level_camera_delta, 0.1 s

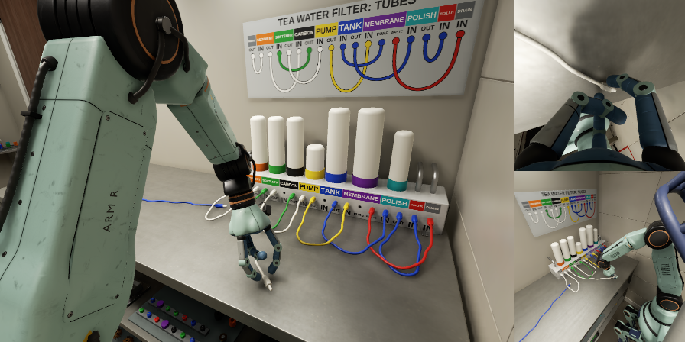R -14 410 455, 21 91 -35, 47 -41 -78, 31, tips 0 29 102, 18 11 147, -18 10 146. Base. Camera 430, -2 35 94, 100 6 0

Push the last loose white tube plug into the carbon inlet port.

R500506500500500500501t500500501i500499501m500500500 B500500500
